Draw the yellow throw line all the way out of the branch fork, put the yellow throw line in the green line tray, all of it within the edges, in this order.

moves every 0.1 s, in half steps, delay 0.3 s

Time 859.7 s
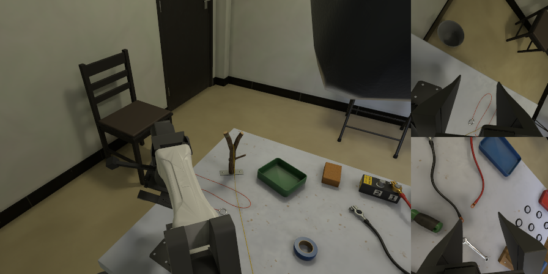C535 R650637317520590539592469524075 L456637382475590536522470593075

hold
L506500501501496498500
L514500504503492495495
L528502506502484490500
L541504510502476486492
L551506515504468482500
L554506516507466479496
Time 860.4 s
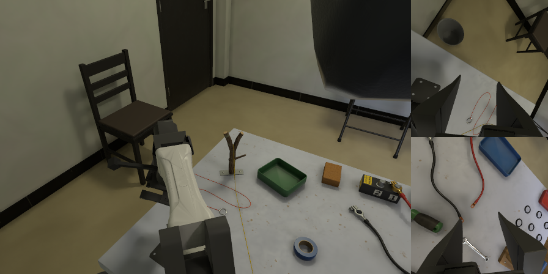C535 R650637317520590539592469524075 L459638383476590535517468593070

L556506517506464478500
L559506516506464478496
L559506516506464478500
L559506516506464478497
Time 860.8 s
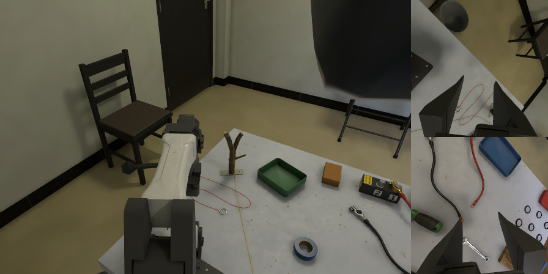C535 R650637317520590539592469524075 L469639386481592534493464593063

L558506518506464478500
L558508518506464478496
L560508519506464478500
L561508521506464478497
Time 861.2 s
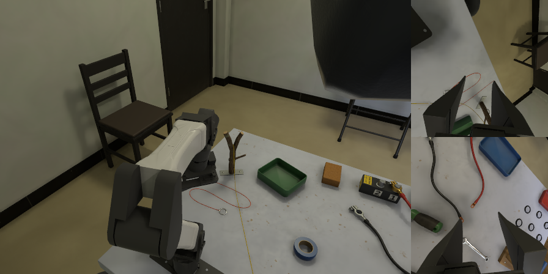C535 R650637317520590539592469524075 L480640389487593533466464587056

L561510521507464479500
L559510521507464479496
L559510521506464477500
L559510521506464477496
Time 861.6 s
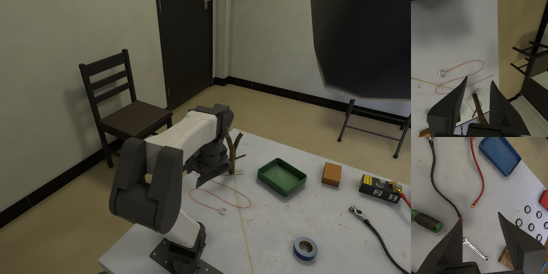C535 R650637317520590539592469524075 L491642392492594534443467575049

L559512521506464478500
L556514522506464478500
L555514523506464477500
L555516523506464477500
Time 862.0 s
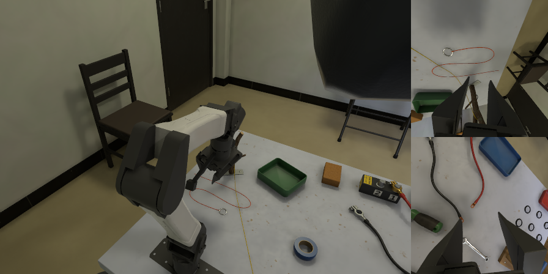C535 R650637317520590539592469524075 L502644396497593537423474558041

L554520525506464478500
L554522525506464478500
L548526524506466478500
L539528525506468478500
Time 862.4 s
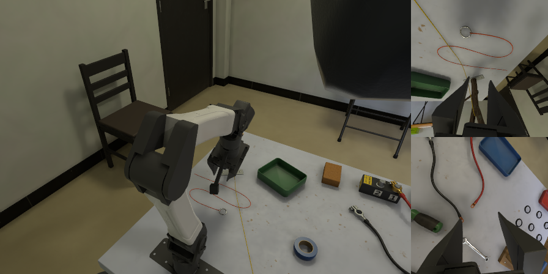C535 R650637317520590539592469524075 L513647401502591541407486534041

L529528522504472482500
L521524516504478486500
L513516510
L506508507502494496500
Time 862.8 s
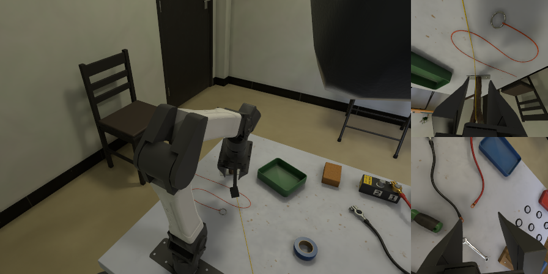C535 R650637317520590539592469524075 L519652405505590544401497517041

L501502503
hold
L501500498500500500496
L501506503
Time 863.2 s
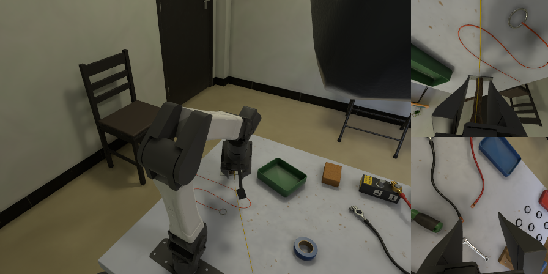C535 R650637317520590539592469524075 L521654407505589545401500511041

L502514505500500500495
L502524510
L502532514
L502534514
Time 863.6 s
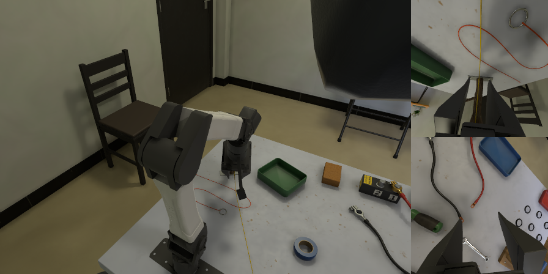C535 R650637317520590539592469524075 L521655407505589545401500511032

L504528511
L504518506
L503508503500500500497
L499504502500500500497
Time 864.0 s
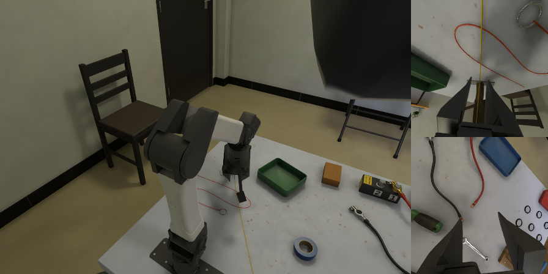C535 R650637317520590539592469524075 L521660409505589545401500511032

L499502502500500500471
hold
hold
hold
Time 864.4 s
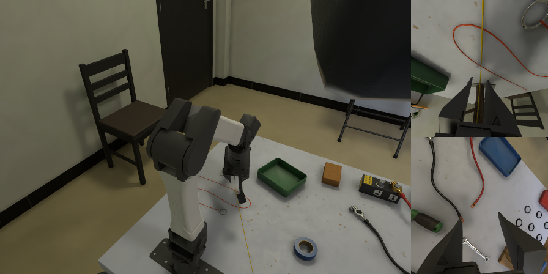C535 R650637317520590539592469524075 L522661410505589545401500511007

hold
hold
hold
hold
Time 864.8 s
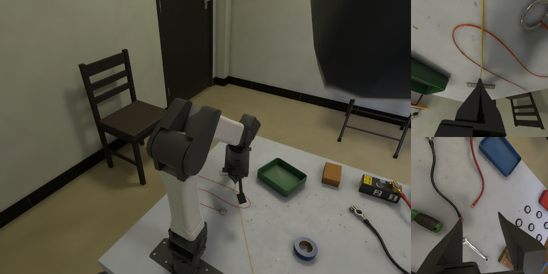C535 R650637317520590539592469524075 L522661410505589545401500511000

hold
hold
L502482492
L501460483498500499500
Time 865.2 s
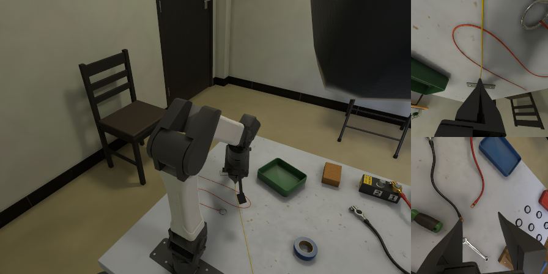C535 R650637317520590539592469524075 L522661410505589545401500511000

L500438476498502499500
L499424473
L500410476497504501500
L499402484497504501500
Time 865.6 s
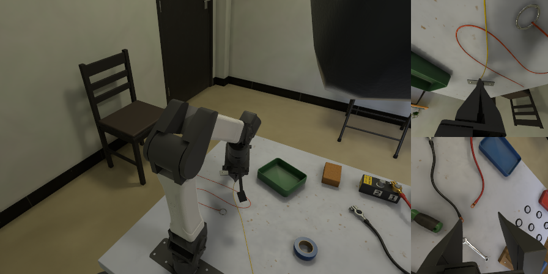C535 R650637317520590539592469524075 L522655407505589545401500512000

L497396503500506500500
L496392518504506500500
L497386534508508497500
L499386541510510498500
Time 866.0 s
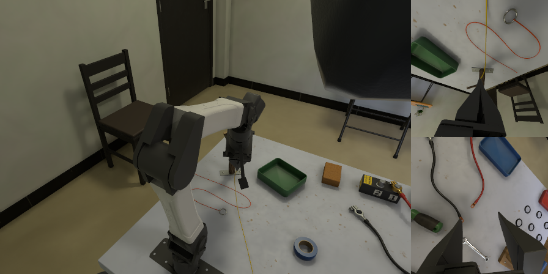C535 R650637317520590539592469524075 L522637405506590544401500514000

L499388539514512498500
L499390535520512496500
L503394526525512494500
L510394522529514494500
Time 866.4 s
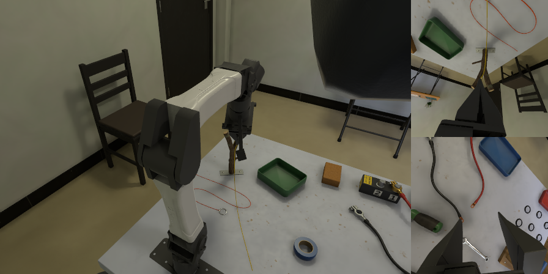C535 R650637317520590539592469524075 L521616412511586550402500520000

L513396515530514492500
L518394508531516490500
L528398502529516489500
L534402498528516491500
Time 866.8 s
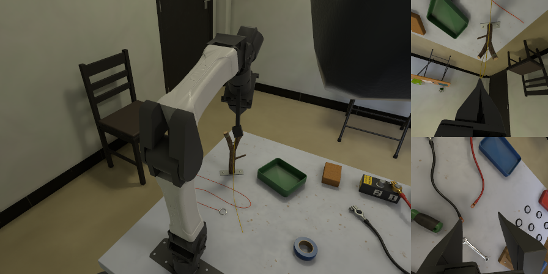C535 R650637317520590539592469524075 L523596416519575563404500529000

L538410498527516490500
L540418499524516491500
L542426500522516490500
L543432502520516490500
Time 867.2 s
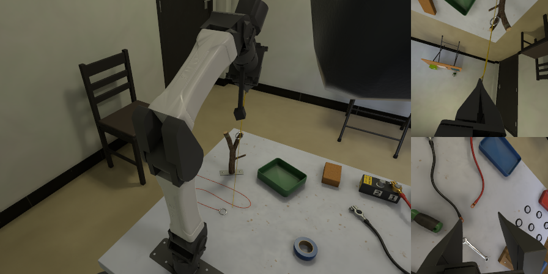C535 R650637317520590539592469524075 L529577417531560573408500539000

L545438503519516491500
L548442505518516491500
L548450505518516491500
L548458507515516491500
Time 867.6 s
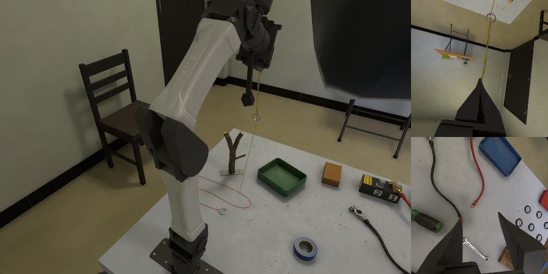C535 R650637317520590539592469524075 L537564417542548577412500548000

L546468506512514492500
L544478505510514493500
L542484504510514493500
L542490504509514495500
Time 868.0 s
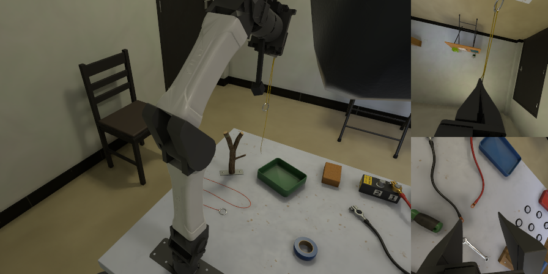C535 R650637317520590539592469524075 L547556418554537576418500558000

L542494504507512494500
L543496502507512494500
L541496501507512494500
L539496502504512495500
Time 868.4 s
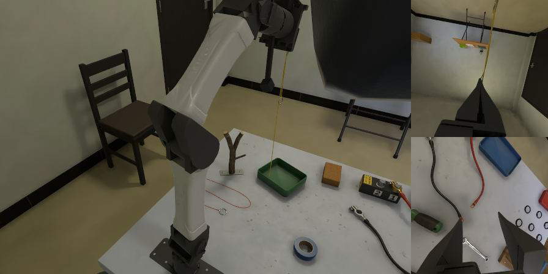C535 R650637317520590539592469524075 L554554419560532573423500563000

L532496502503510497500
L528496502503508497500
L521498503503506497500
L516498503
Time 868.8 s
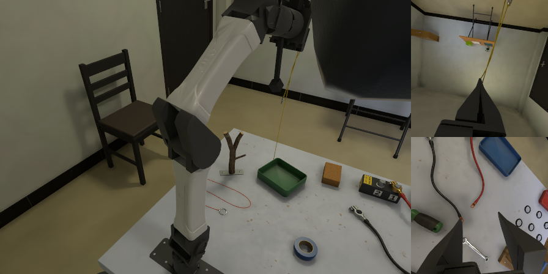C535 R650637317520590539592469524075 L561553419566528570428500569000

hold
L506498501502502501500
hold
hold
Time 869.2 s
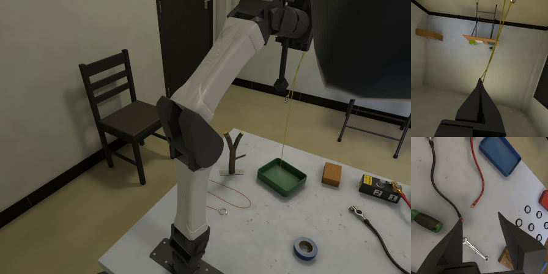C535 R650637317520590539592469524075 L564553419568526568429501571000

hold
hold
hold
hold
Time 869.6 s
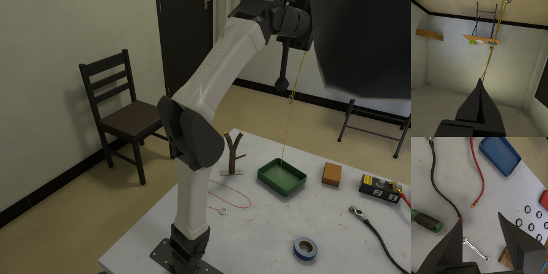C535 R650637317520590539592469524075 L564553419569526568430500571000

hold
hold
hold
hold
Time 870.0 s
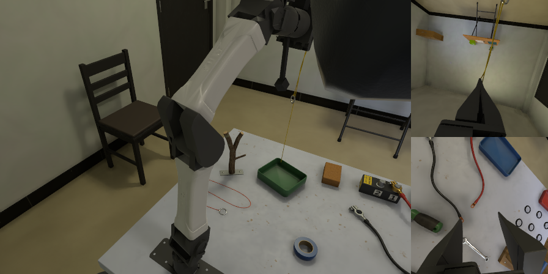C535 R650637317520590539592469524075 L564553419569526568430500571000

hold
hold
hold
hold
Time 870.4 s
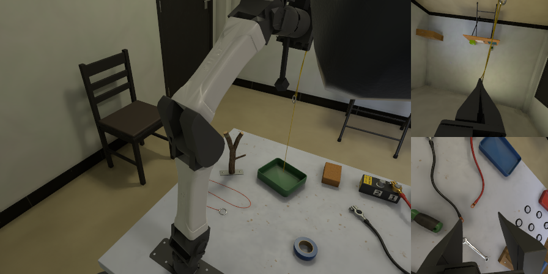C535 R650637317520590539592469524075 L564553419569526568430500571000

hold
hold
hold
hold
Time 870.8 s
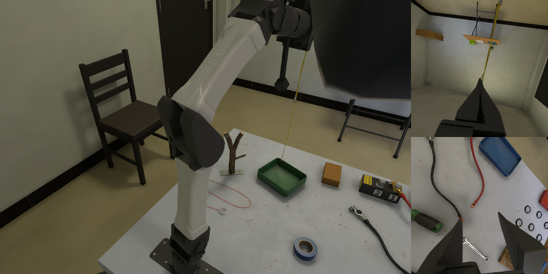C535 R650637317520590539592469524075 L564553419569526568430500571000

hold
hold
hold
hold
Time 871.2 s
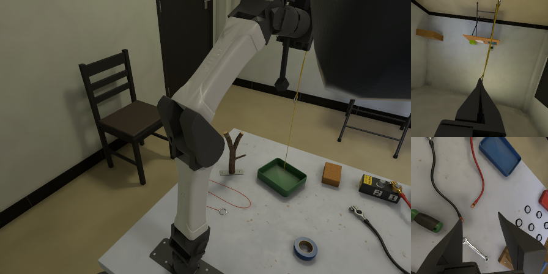C535 R650637317520590539592469524075 L564553419569526568430500571000

hold
hold
hold
hold
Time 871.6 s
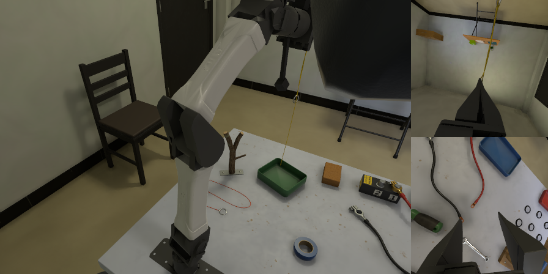C535 R650637317520590539592469524075 L564553419569526568430500571000

hold
hold
hold
hold
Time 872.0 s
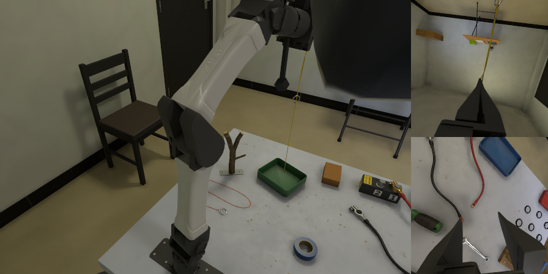C535 R650637317520590539592469524075 L564553419569526568430500571000

hold
hold
hold
hold
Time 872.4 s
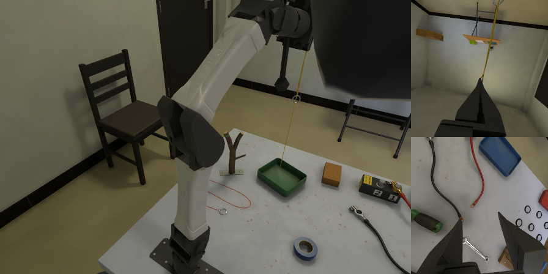C535 R650637317520590539592469524075 L564553419569526568430500571000

hold
hold
hold
hold
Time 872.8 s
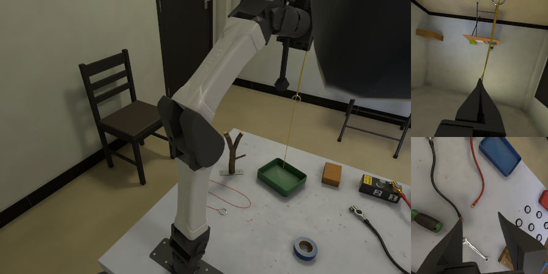C535 R650637317520590539592469524075 L564553419569526568430500571000

hold
hold
hold
hold
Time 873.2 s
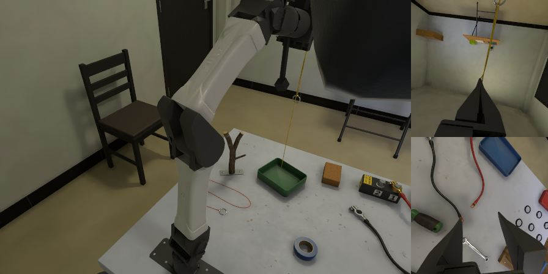C535 R650637317520590539592469524075 L564553419569526568430500571000

hold
hold
hold
hold
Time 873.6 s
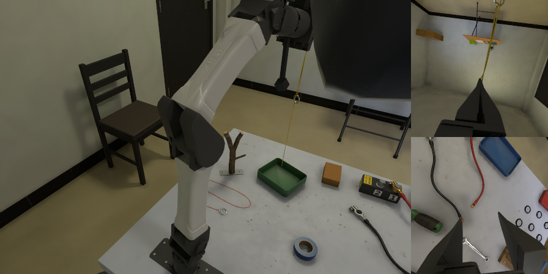C535 R650637317520590539592469524075 L564553419569526568430500571000

hold
hold
hold
hold
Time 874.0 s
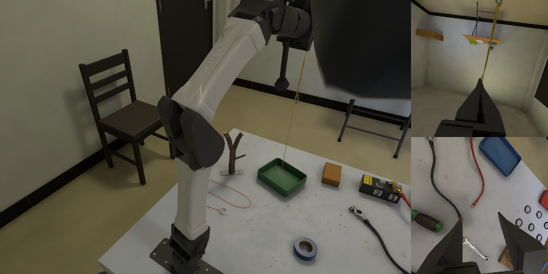C535 R650637317520590539592469524075 L564553419569526568430500571000

hold
hold
hold
hold
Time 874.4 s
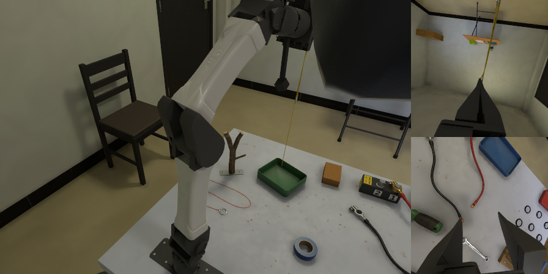C535 R650637317520590539592469524075 L564553419569526568430500571000

hold
hold
hold
hold
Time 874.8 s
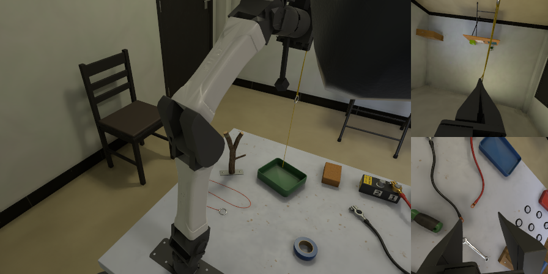C535 R650637317520590539592469524075 L564553419569526568430500571000

hold
hold
hold
hold
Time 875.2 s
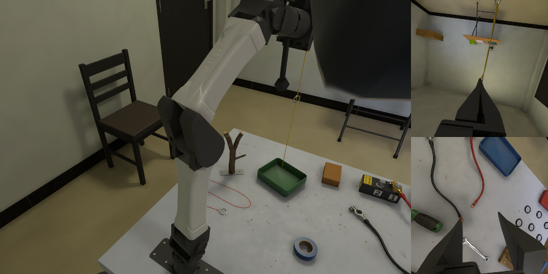C535 R650637317520590539592469524075 L564553419569526568430500571000

hold
hold
hold
hold
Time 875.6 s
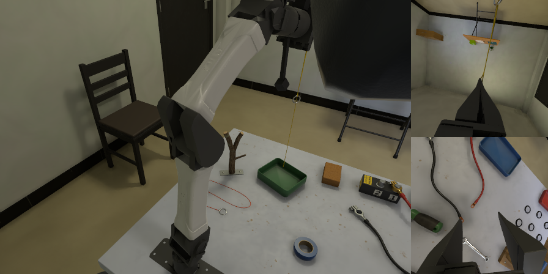C535 R650637317520590539592469524075 L564553419569526568430500571000

hold
hold
hold
hold
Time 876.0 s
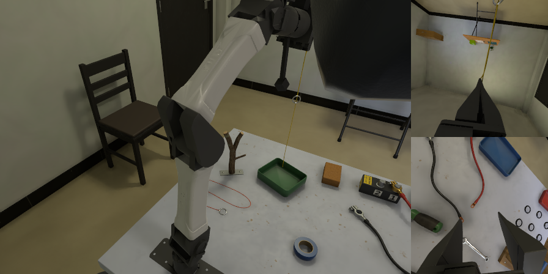C535 R650637317520590539592469524075 L564553419569526568430500571000

L501516498497500503500
L499534497492500507500
L499560497487500514500
L497578497484502517500
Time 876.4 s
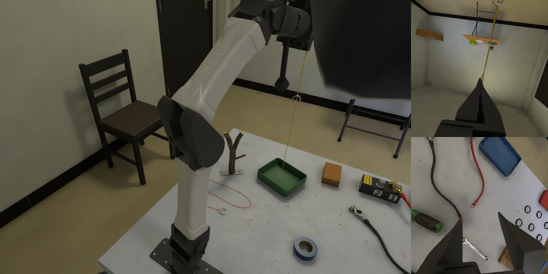C535 R650637317520590539592469524075 L564554419568527568430500571000

L494598495479500521500
L493610492476500524500
L492614494475500526500
L493618492475500526500
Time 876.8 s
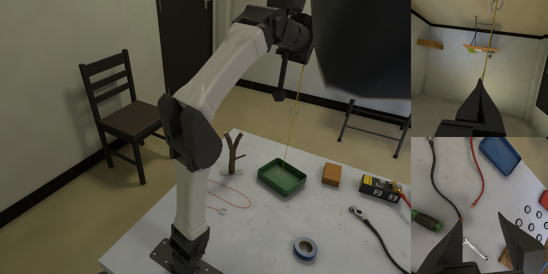C535 R650637317520590539592469524075 L564570419564543564430500571000

L493616492475500526500
L491618491475500526500
L491618491475500526500
L491618491473500525500
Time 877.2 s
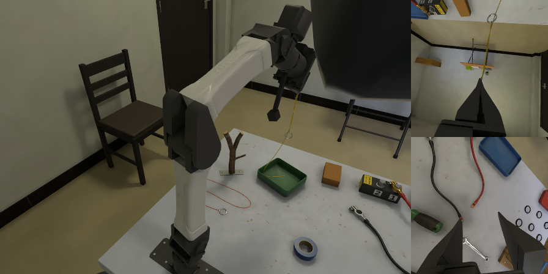C535 R650637317520590539592469524075 L563589418557560556430500571000

L492616490473500525500
L492616490476500524500
L491616491478500523500
L492616494480500519500
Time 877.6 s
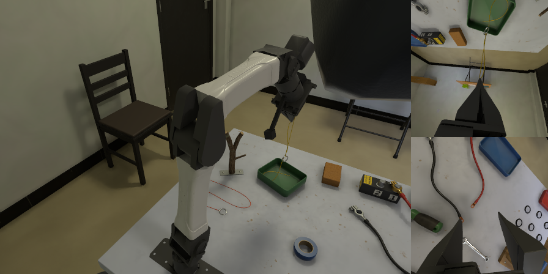C535 R650637317520590539592469524075 L561611416545577545430500571000

L494614495484500517500
L495614496487500514500
L495610496491500509500
L497606497493500506500
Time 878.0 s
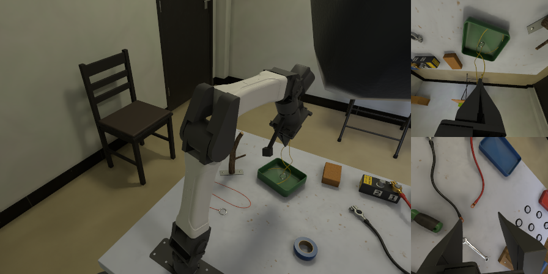C535 R650637317520590539592469524075 L560633415534588534430500571000

L498592499
L500578500
L500558500
L500544500
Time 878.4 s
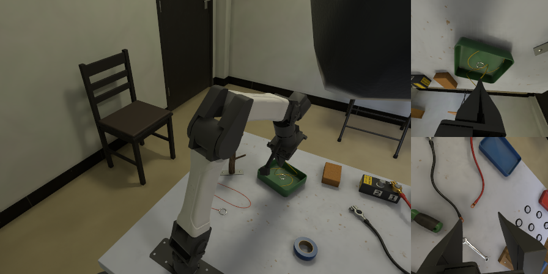C535 R650637317520590539592469524075 L559652414530591529430500571000

L500526500
hold
hold
hold
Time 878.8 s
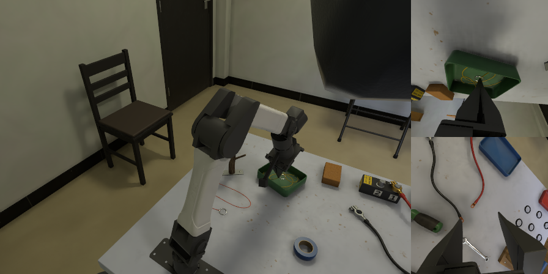C535 R650637317520590539592469524075 L559661414530591529430500571000

hold
hold
hold
hold
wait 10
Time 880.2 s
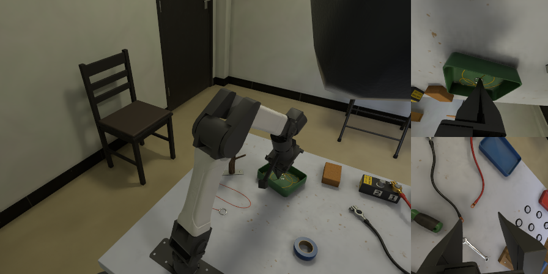C535 R650637317520590539592469524075 L559661414530591529430500571000

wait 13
L502502501500500500530
hold
hold
hold
L500496500
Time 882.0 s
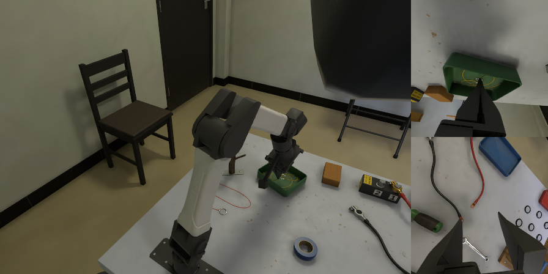C535 R650637317520590539592469524075 L559662414530591529430500571014

L496482498
L492460494
L484432486
L475414478500500500510
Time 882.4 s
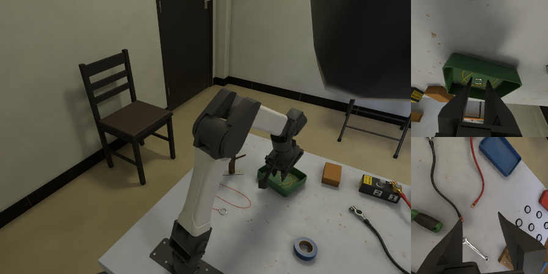C535 R650637317520590539592469524075 L559661414530591529430500571030

L461408465
L452410451500500500515
L447414447
L450424451500500500503
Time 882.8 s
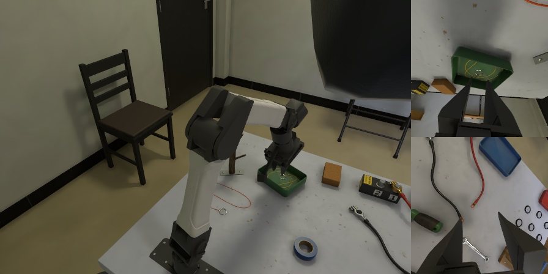C535 R650637317520590539592469524075 L555646410530591529430500571040

L461440460
L471458471
L485478484
hold
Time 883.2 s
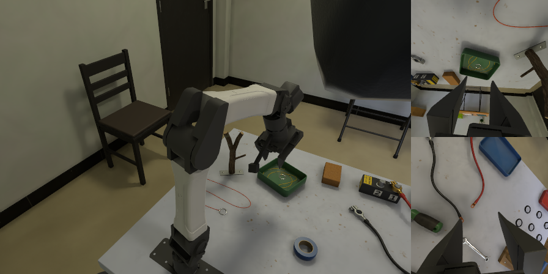C535 R650637317520590539592469524075 L546632401530591530430500571050

hold
hold
hold
hold
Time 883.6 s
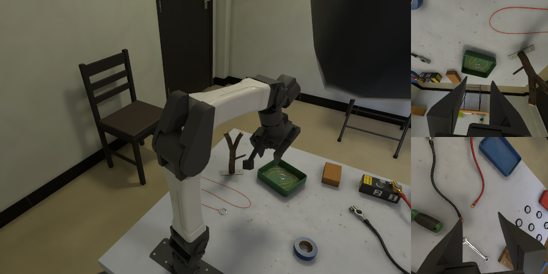C535 R650637317520590539592469524075 L544629399530591529430500571050

hold
hold
hold
hold
